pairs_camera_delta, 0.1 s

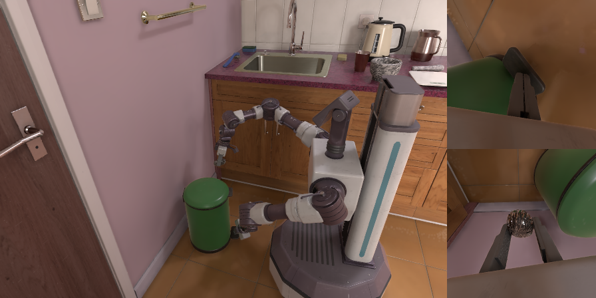R -26 83 1656, -20 81 55, -14 53 -84, 41. L 68 501 1658, -35 45 82, 30 88 -36, 0. Camera 1340, -5 -85 -52

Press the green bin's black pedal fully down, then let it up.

R: position x=+0 y=+1 z=+0 rotation rx=+0.0 ry=+0.1 rz=-0.1 grip=-9 | L: position x=+1 y=+16 z=+9 rotation rx=-0.2 ry=+0.1 rz=+0.0
